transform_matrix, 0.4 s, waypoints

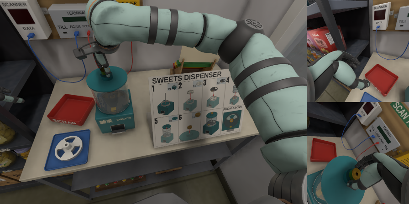R 547 -8 287, 0 0 -100, 96 26 0, 38, tips 13 14 105, 18 64 105, 4 65 106. L 497 241 286, 40 -41 -82, -70 -71 0, 46, tips 13 -10 105, 18 -68 105, 3 -69 105. Base. Head -19 42. Camera 136 -27 569, 61 -24 -75, -32 -95 4
right matrix: -0.264 0.964 -0.002 0.547 0.964 0.264 -0.001 -0.008 0.000 -0.002 -1.000 0.287; gripper: 0.038; thumb: 0.013 0.014 0.105; index: 0.018 0.064 0.105; middle: 0.004 0.065 0.106
left matrix: 0.585 -0.704 0.403 0.497 -0.576 -0.710 -0.405 0.241 0.571 0.005 -0.821 0.286; gripper: 0.046; thumb: 0.013 -0.010 0.105; index: 0.018 -0.068 0.105; middle: 0.003 -0.069 0.105
base: 0.000 0.000 0.000
head: -0.332 0.733

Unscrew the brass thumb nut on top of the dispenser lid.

right matrix: 0.507 0.862 -0.002 0.549 0.862 -0.507 0.003 -0.006 0.001 -0.003 -1.000 0.287; thumb: 0.012 0.014 0.105; index: 0.018 0.065 0.106
left matrix: 0.584 -0.704 0.403 0.497 -0.576 -0.710 -0.405 0.241 0.571 0.004 -0.821 0.286; thumb: 0.012 -0.010 0.104; index: 0.018 -0.069 0.105; middle: 0.004 -0.069 0.105
head: -0.329 0.733
